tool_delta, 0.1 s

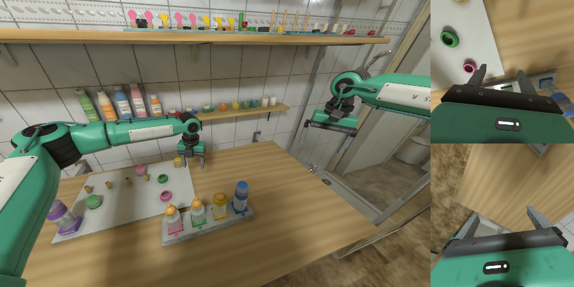R 376 292 426, 0 100 0, -87 0 49, 110. L -99 444 492, 0 100 -1, 99 0 -14, 71. Base. Camera 1459, 0 55 83, 100 0 0

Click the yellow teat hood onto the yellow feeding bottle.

R500500500 L530469516500501482500 B500500500
